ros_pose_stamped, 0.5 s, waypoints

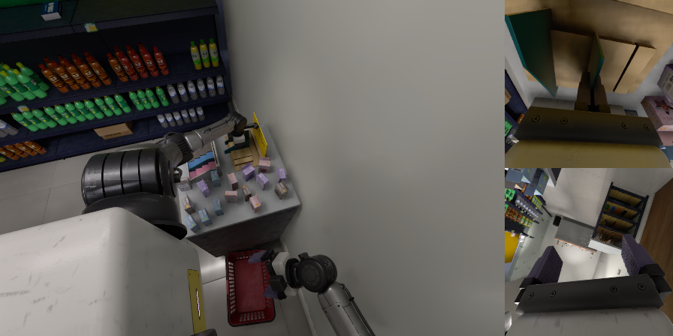R 210 72 241, -71 19 -68, 18 -88 -44, 94. L 274 677 62, 0 0 -100, 0 -100 0, 2. Base. Head 74 60. Camera 178 64 895, 13 48 -87, 96 -27 0
right_pose: {position: {x: 0.2099, y: 0.0722, z: 0.2409}, orientation: {x: -0.899, y: -0.173, z: 0.363, w: 0.175}}
right_gripper: {position: 0.0940}
left_pose: {position: {x: 0.2741, y: 0.6770, z: 0.0619}, orientation: {x: 1.000, y: -0.001, z: 0.001, w: 0.001}}
left_gripper: {position: 0.0023}
base: {forward: 0.0000, left: 0.0000, turn_left: 0.000}
head: {pan: 1.299, tilt: 1.052}

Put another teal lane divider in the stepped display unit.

right_pose: {position: {x: 0.2098, y: 0.0721, z: 0.2409}, orientation: {x: -0.899, y: -0.173, z: 0.363, w: 0.175}}
left_pose: {position: {x: 0.2735, y: 0.6771, z: 0.0981}, orientation: {x: 1.000, y: -0.001, z: 0.000, w: 0.001}}
left_gripper: {position: 0.0031}
base: {forward: -0.0001, left: 0.0000, turn_left: 0.000}
